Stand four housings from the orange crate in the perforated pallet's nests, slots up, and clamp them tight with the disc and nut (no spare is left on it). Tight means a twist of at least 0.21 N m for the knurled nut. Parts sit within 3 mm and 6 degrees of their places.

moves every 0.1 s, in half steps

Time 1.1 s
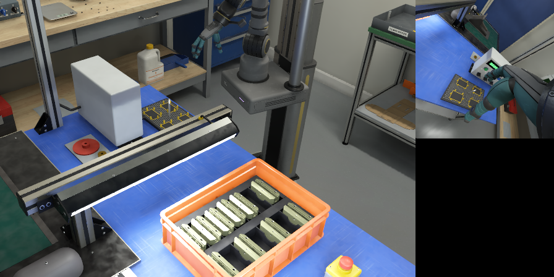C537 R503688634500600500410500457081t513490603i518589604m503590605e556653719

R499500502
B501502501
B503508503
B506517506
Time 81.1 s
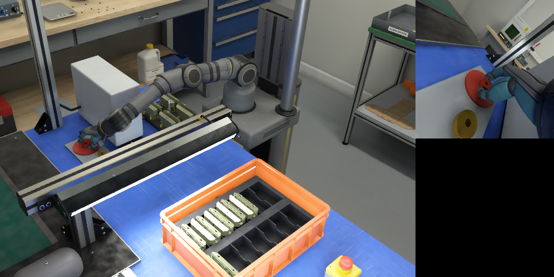C537 R399759581482598507418481554038t515540600i518589604m503592605e484706621

Rt502509497i501494502m500485501
Rt503514495m500489500
Ri500501500
Ri500505498m501493498
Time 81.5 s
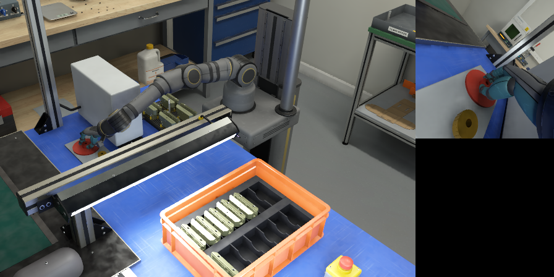C537 R399759581482598507418481554021t518548598i518584606m503579606e484706621

Ri500507497m501490498
Ri501508497m502487498
Rm502484498
Rm502482498
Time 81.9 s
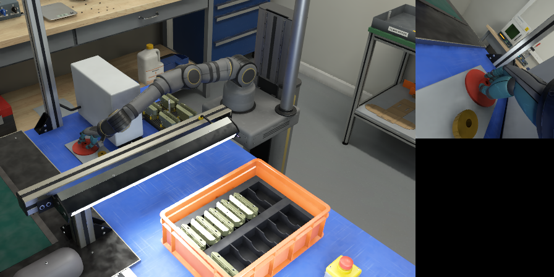C537 R399759581482598508418481554023t519548599i519590604m503577605e484706621

hold
hold
R500480500
R500460500
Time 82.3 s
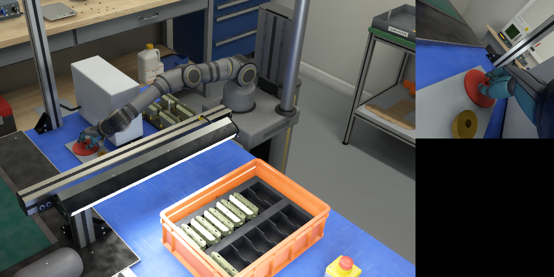C537 R399759581482598507418481554024t520546599i519591604m504575605e484706621

R499442502
R500442503
R500460503
hold
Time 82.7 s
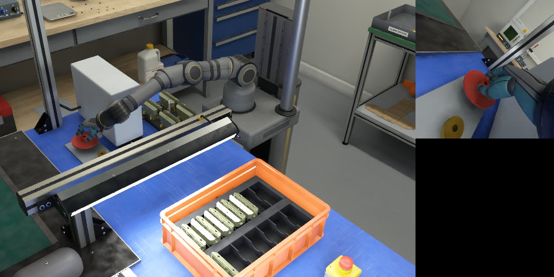C537 R399750581482598507418481554024t521546600i519591603m504574605e485702621

R500494500
hold
hold
R513494490
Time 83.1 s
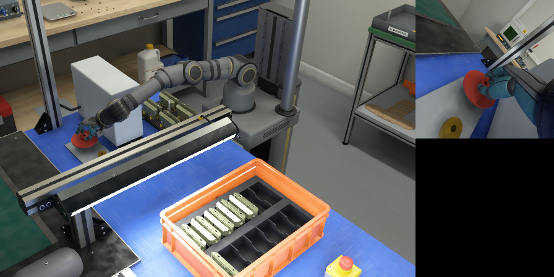C537 R399749581482598507418481554025t521546600i519591603m504574605e485702621

R531488479e504484498
R557478457
R577472442
R595466431
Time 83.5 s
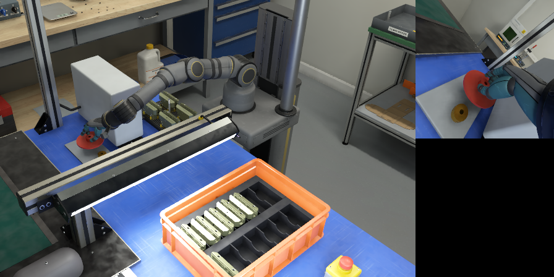C537 R406746575482598507418481554025t521546600i519591603m504574605e487698620

R606464432501502498500
R615462453500506500500
R620460481498510499500
R621460521498514499500e529408540
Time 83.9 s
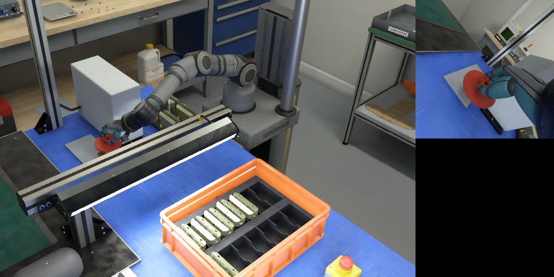C537 R426741565482598508420481556025t521546600i519591603m504574605e494689618

R617462551498516499500e529404558
R611466573500518500500
R607468582500518500500
R604468587500520500500
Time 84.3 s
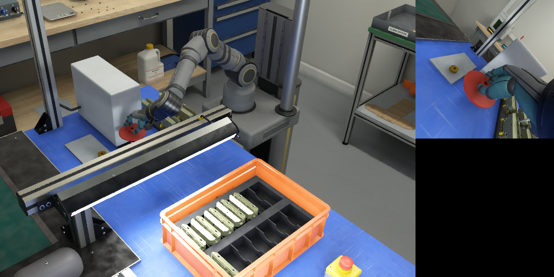C537 R445735575482598508425481564025t521546600i519591603m504574605e500673628

R600468592498520499500
R591472600498520499500
R581476609498518499500
R564480619501518498500
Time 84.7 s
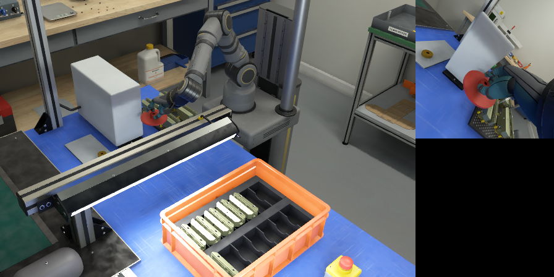C537 R461730592482598508432482571025t521546600i519592603m504574605e513660640

R551484626501516498500
R533488632501514498500
R520494635500512500500
R512502632500510500500
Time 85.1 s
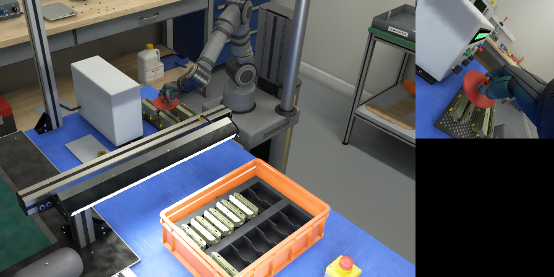C537 R469728614483598510439482577025t521546600i519592603m504574605e531653651

R508510619500510500500
R505524585
R503532547501504498500
R500528516
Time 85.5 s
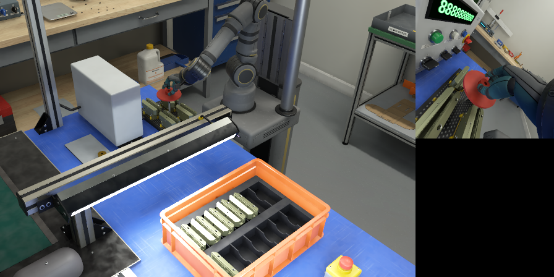C537 R470731630483598510442482579025t521546600i519592603m504574605e542653656

hold
hold
R499500502
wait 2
R497506500499500502500
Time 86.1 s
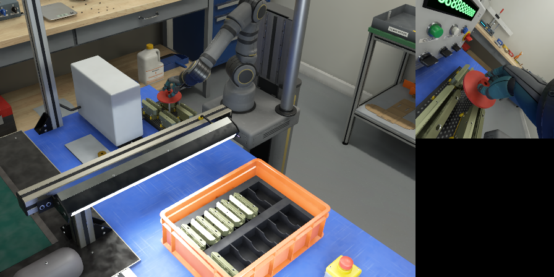C537 R470733630484598511442482579025t521545600i519592603m504574605e541653656

R497512500
R497518500499500502500
R497516500
hold
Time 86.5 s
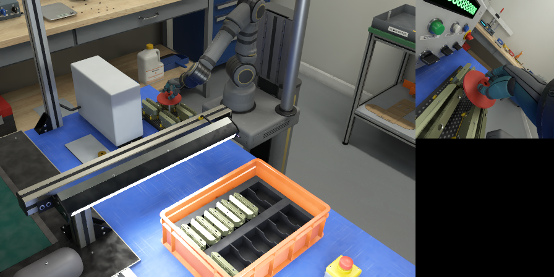C537 R470736630483598510442482580025t521545600i519592603m504574605e540653655

R498504499
hold
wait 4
R497500500
hold
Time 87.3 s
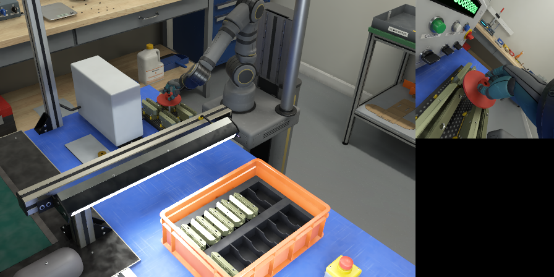C537 R470736630483598510442482579025t521545600i519592603m504574605e539653655

hold
hold
R497514500
R499528502500500503500
R499540502
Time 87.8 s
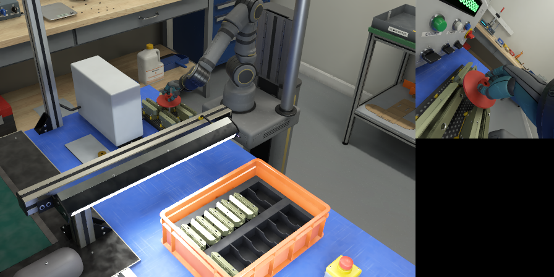C537 R469738630482598510442482580025t521545600i519592603m504574605e538653654

R500540500
R498528499
R498514499
hold
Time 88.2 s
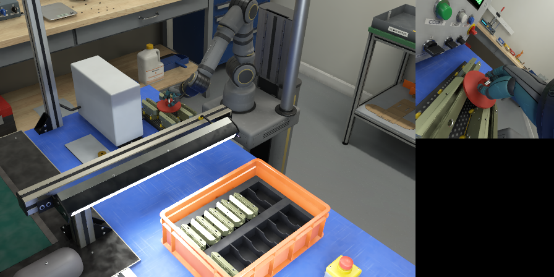C537 R469744630482598510442481580025t521545600i519592603m504574605e533653653

hold
Rt496489505i499503499m500507500
Rt493470508m500518499
Rt492462506m500519498
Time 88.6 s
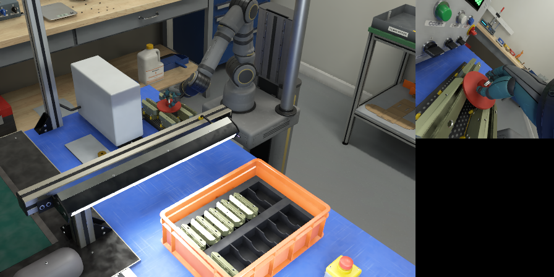C537 R469743630481598510443481580038t518539604i518594602m504585605e533653653

Rt494461504m500519496
Rt496462502m500510499
Rt498463500m500503501
Rt500465499m500498502
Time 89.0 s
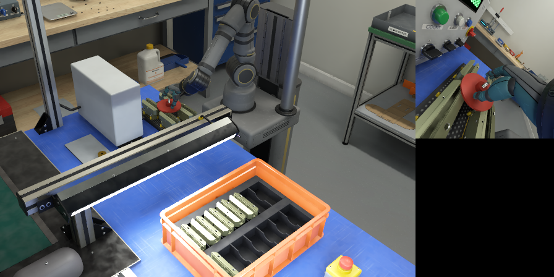C537 R469742631481598510443481580057t517527607i518594602m504598604e535653654

Rt503468498m500497501
Rt505470497
Rt505472498
Rt505479500
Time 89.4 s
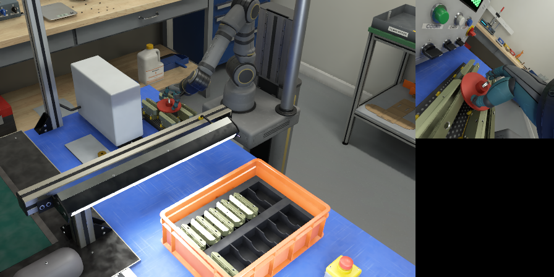C537 R469742631481598509442481580063t519519604i518594602m504595604e535653654

R500516497
hold
R500512497
R500498497
R500480497
R498466499t503483500
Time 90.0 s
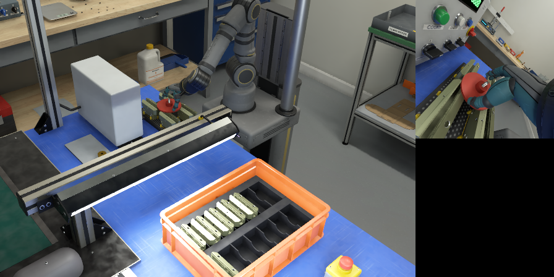C537 R470741630482598509442482580075t522507606i518594602m504595604e536653654

R499456502t501492499
R499468502
hold
R498496499
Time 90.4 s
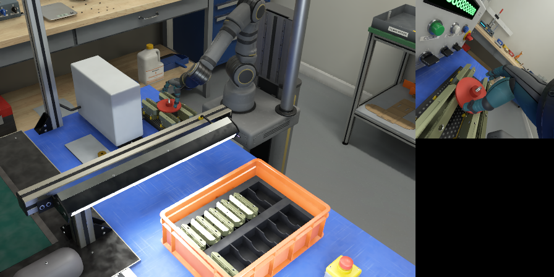C537 R470735630481598510442481579081t523500605i518594602m504595604e540653655

hold
hold
R498482493t490504500i499490503m500489501
R497468479500496497500t490510500i499484503m500483501
R495466446498490496500t492511500i500482503
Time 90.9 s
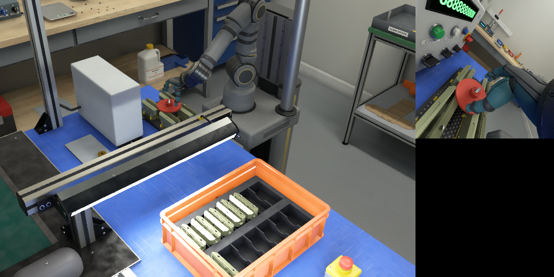C537 R470733629482598510442481579070t516503605i518585605m504586605e541653656

R492478410500484494500t497506500i500486501m500489500
R482494381499480492500t499505500i500488500m500488500
R473504368499476492500i500492500m500488500
R457512367499474492500t500510499i500501500m500501500e382524451
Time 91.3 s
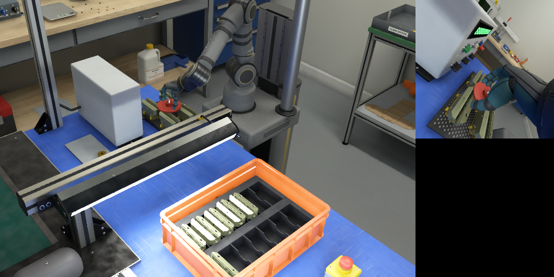C537 R468730611485599508433484573046t513511605i518569606m504570605e530653651

R445518373499474492500t500501500i500498500m500499500
R427524381498474490500t500502499i500496499m500497499
R415528390498472490500t501508499i500490499m500492499
R403532401498472490500t500497500i500499500m500497500
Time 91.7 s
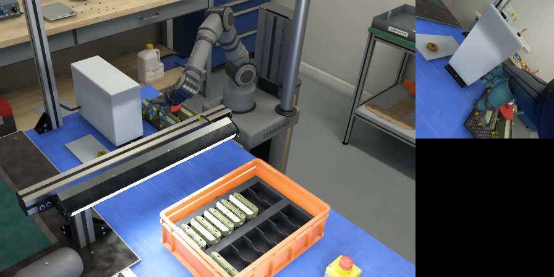C537 R457734590490599506422488561037t513516604i518564605m504567605e510661641

R397534408496472492500
R390536413498472493500
R386536418498474493500t500497500e431588445
R382540429498474493500e434596448
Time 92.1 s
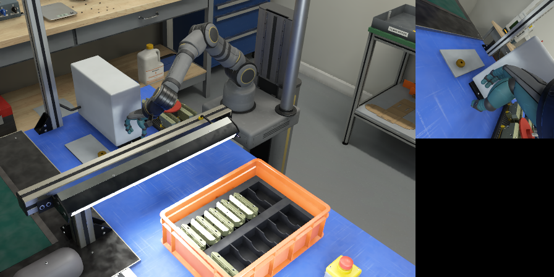C537 R440739574495600505413493548041t513512604i518566605m504567605e497674631

R378546447498474493500
R377552475500476494500
R385554497500480497500
R408546514500486497500
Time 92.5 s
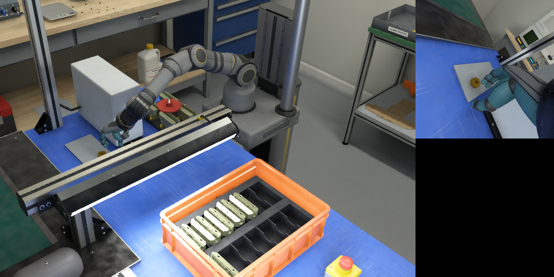C537 R420748568500600504407498536042t513512604i518566605m504567605e488691624

R433534517498490499500
R462518515
hold
hold
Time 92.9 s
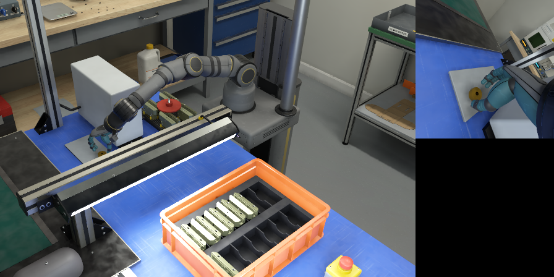C537 R411752570500600504405499532042t513512604i518566605m504567605e486697623

hold
R499510502
R497522503500500503500
R497530503
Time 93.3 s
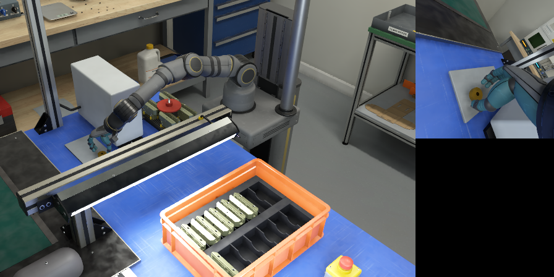C537 R411754570500600504405498532042t513512604i518566605m504567605e485697623

R499530502
R500520500
hold
R500502500
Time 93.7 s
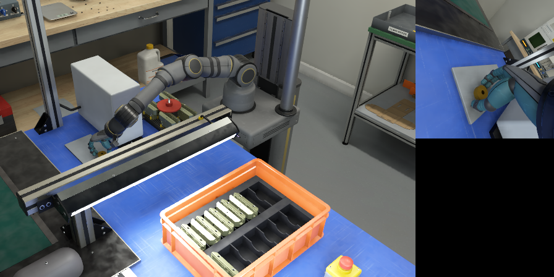C537 R411758570499600504405498532042t513512604i518566605m504567605e485698623

hold
hold
Rt500506500i500494500m500494500
Rt500511500i500489500m500489500
Rt500512500i500488500m500488500
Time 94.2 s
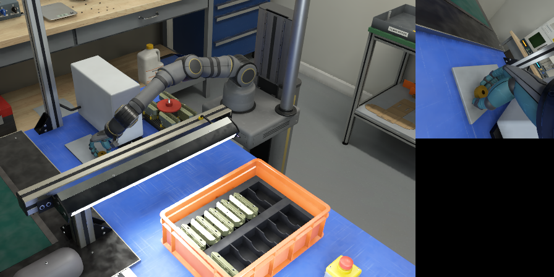C537 R411758570499600504405498532028t513519604i518559606m504559605e485698623

Rt500510500i500494500m500495500
Rt500499500i500498500
Rt501513496i500490497m500496498
Rt503526490i499482493m500490496
Rt504535484i499476490m500488495
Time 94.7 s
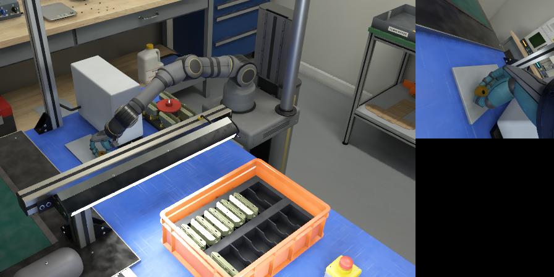C537 R411758570499600504405498532022t513522604i518555605m503556605e485698623

R499488502i499477490
R500470500t503528489i500480492
R503450497t501524491i500482493m501490496
R511438491m501489496
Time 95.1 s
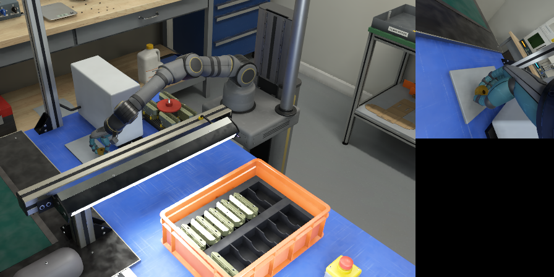C537 R411753570499600504405498532020t514523604i518554605m502556605e485697623

R521430478t501525490i498483494
R536424460t502528489i499481493m501488496
R544428451t502531486i500479491m502487495
R543440452t502532486i500478491
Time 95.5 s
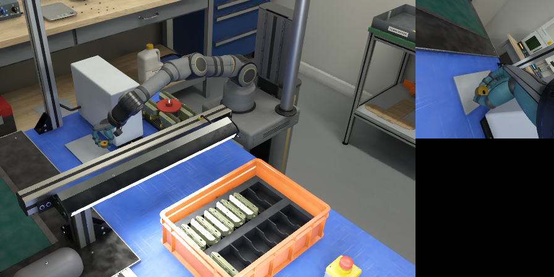C537 R417741563499600504405498532019t514523604i520553605m503556605e489695620

R530462468t502531487
R516480484t502530487i495484493
Rt503528488i493488495
Rt505526490i494490496m500487495
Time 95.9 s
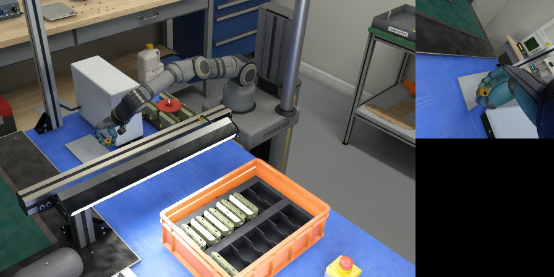C537 R420737560499600504405498532018t510523604i518551604m504557606e492696616

Rt506524491
Rm500488495
R506498505t505523492i500488496
R518496515500502500500i500489496m501490496
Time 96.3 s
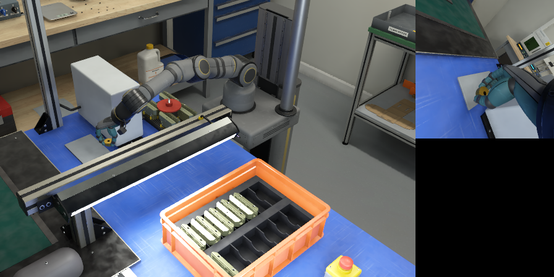C537 R420737560499600504405498532019t513523604i518552605m503556605e492696616

R538490532500506500500t503522492e495430556
R563484553500510500500
R581478568500510500500
R593476578500512500500t502524491i498487495m501489496
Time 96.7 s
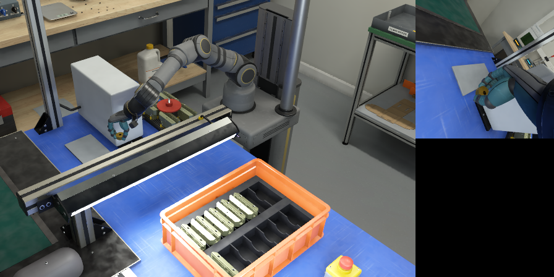C537 R431735569498600504407497537019t514523604i518552605m503556605e492681627

R600476584503514500500
R601478585503514500500
R600478586503514500500
R594478590501514498500
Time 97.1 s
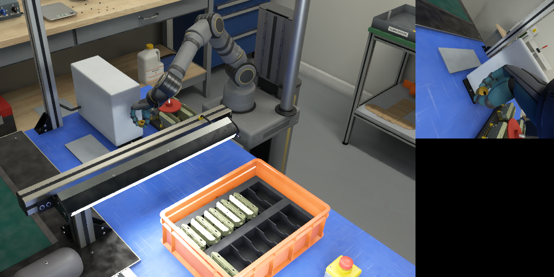C537 R448731583498600504410496544019t514523604i517552605m503556605e503665639

R588480595501514498500
R577482604501512498500
R562484612504512498500
R550488621504510498500
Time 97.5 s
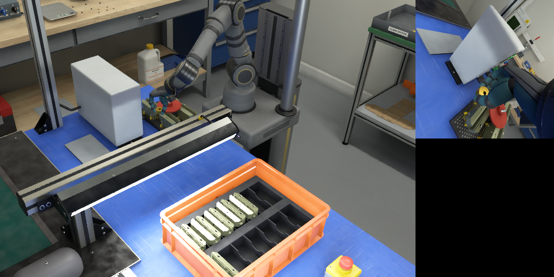C537 R461729601498600505413495550019t514523604i517552605m503556605e522655649

R534490625501510498500
R523494629501508498500
R512498625501508498500e612506516
R509508617501506498500
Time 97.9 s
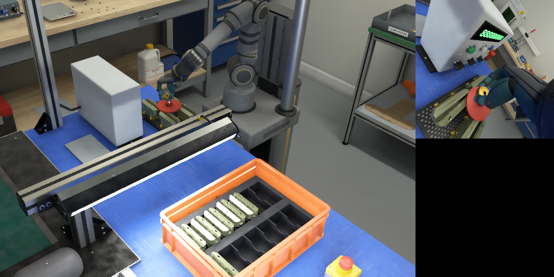C537 R465728623498600506416496554019t514523604i517552605m503556605e543653655

R504520592501506498500
R502530557
R499530526t501524491m501489495
R499520507
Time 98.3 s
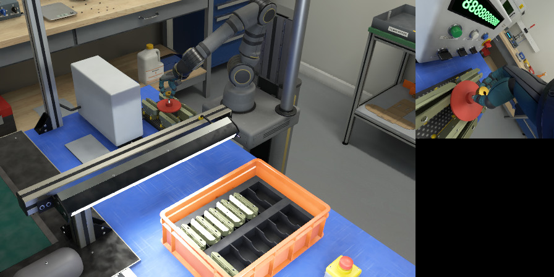C537 R466733633499600506417496556019t513523604i517552605m504556605e550654655

hold
hold
Rt501525490m500488495
Ri500486494
R497500500499500502500
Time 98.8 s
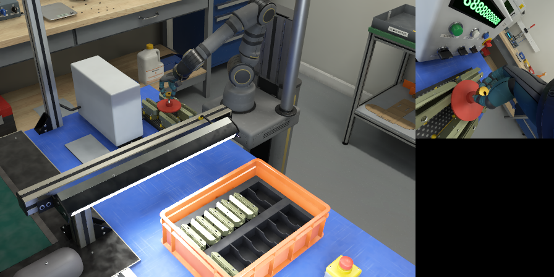C537 R466733633499600506417496556018t512523604i518552605m503556605e550654655

R496500502496500502500
R496504502493500502500
R497508503t502526490
R499512502
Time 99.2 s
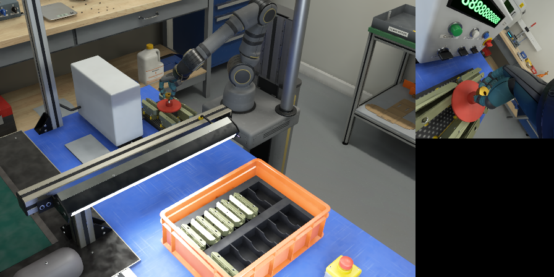C537 R465734633498600503417497556018t512523604i518551604m503556605e550654655

R499514502
R498514499
R498516499
R497512500500512500500
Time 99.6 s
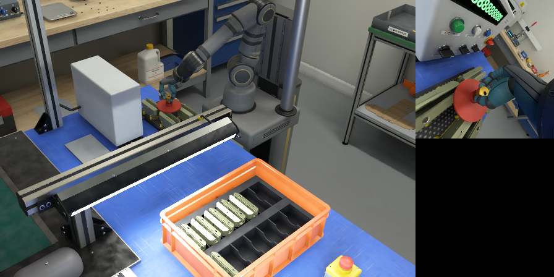C537 R465737633498600503417497556018t512523604i518551604m503556605e549654655

R496508502500532500500
R495502503499562502500
R493500502499592502500
R493500505500604500500
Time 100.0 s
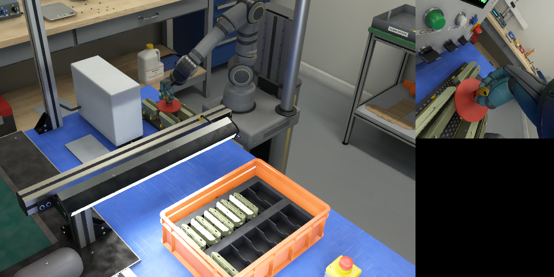C537 R465738633499600503444497583018t511523604i518551604m503557605e539653654

R493500505500594500500
R496500505500566500500
R497500503500536500500t505526490i498488496m501486494
hold
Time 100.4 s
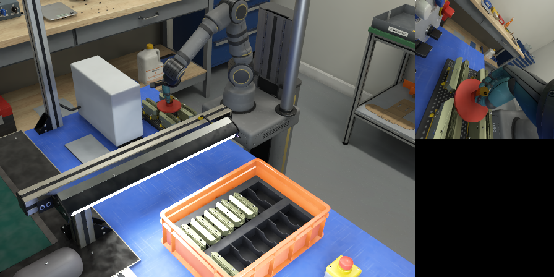C537 R464738634500600503479497598018t511523604i518551605m503557605e524654654

hold
hold
R500498500497496500500t503520493i500490496m501490496
R502498501494494500500t501507499i500497499m500496499
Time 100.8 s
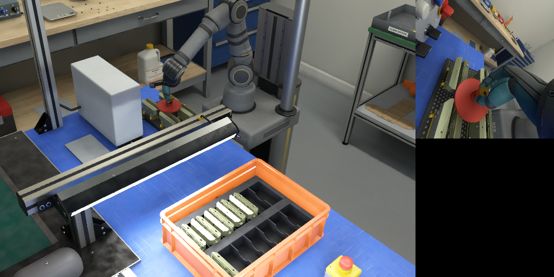C537 R465738634500600502478498598019t512523604i517552605m503557605e524654654

R503498503490490499500t500499500i500501500m500501500
R503498503487488500500
R505498504484486500500t499499500i500502500m500502500
R503498505482484500500t499498500i500502500m500502500
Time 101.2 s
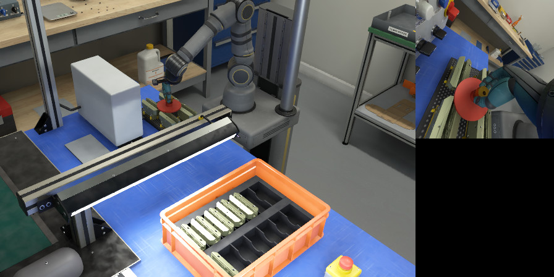C537 R465737634500600495471505596024t512520604i518555605m503559605e530653654

R503500505479482500500t500495500i499507500m500506500
R502500507479480500500t500489500i499514500m500510500
R501506511t501487500i500516500m501511500
R499510517t501492500i501510500m501507500
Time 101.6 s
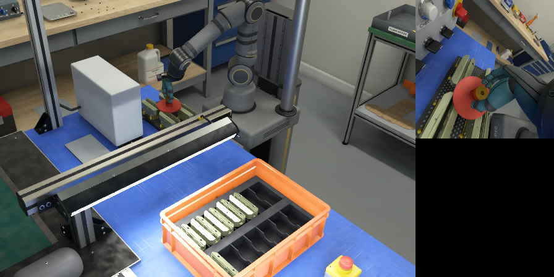C537 R466738636501599484462515591048t512509605i517569605m503569605e539653654

R493510520497498500500i501503500
R489504519
R478500513500490500500
R468500507500482500500
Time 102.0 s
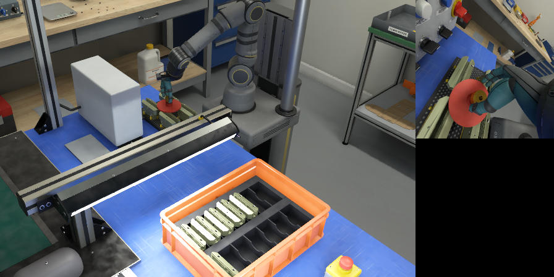C537 R464739638501599484459515590054t512504604i518570605m504571605e539653654

R461500509500474500500t500504500
R463500516500472500500t501506500
R471500525500470500500t501508500
R483500530500470500500t499509500
